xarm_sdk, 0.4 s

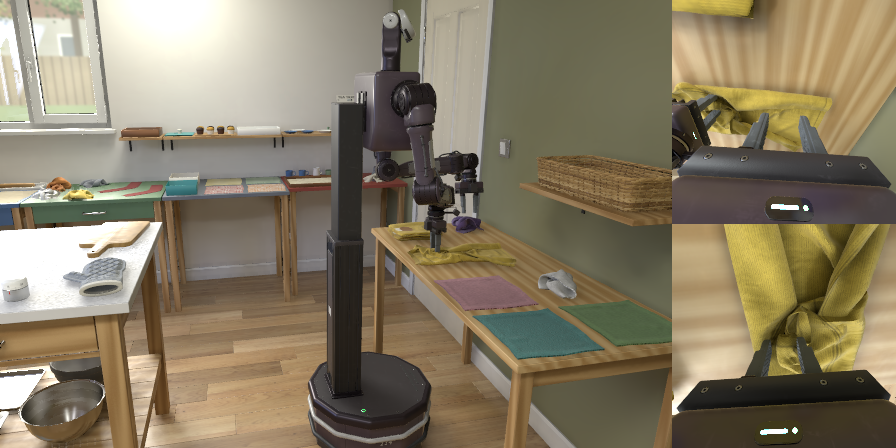R 279 30 32, 0 -8 -100, 0 -100 8, 35. L 460 106 163, -1 -21 -98, 100 0 -1, 42. Base. Camera -531 -1784 676, 20 94 -27, 98 -21 0
right.set_servo_cartesian([279.5, 29.7, 32.3, 175.3, -0.1, 0.2])
right.set_gripper_position(274)
left.set_servo_cartesian([460.4, 105.6, 162.7, -179.6, 12.3, 90.1])
left.set_gripper_position(324)
base.move(0.0, 0.0, 0.0)

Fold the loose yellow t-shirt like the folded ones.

right.set_servo_cartesian([280.2, 58.2, 33.6, 179.9, 0.0, 0.1])
left.set_servo_cartesian([460.2, 105.5, 162.9, -179.6, 12.3, 90.1])
base.move(0.0, -0.1, 0.0)
